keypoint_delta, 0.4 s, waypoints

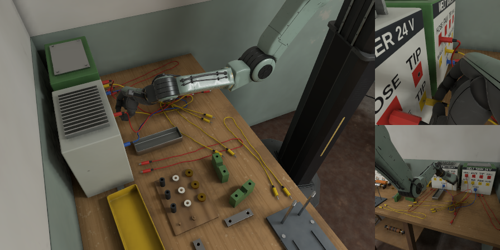R -259 727 709, -55 80 -23, -39 0 92, 0, tips 19 44 129, 24 67 133, 8 54 76, -13 51 68. Base. Camera 827, 0 74 67, 100 1 0

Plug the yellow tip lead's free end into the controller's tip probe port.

R488498493502500495498500504t506525485i506474481m500500500r500500501 B500500500
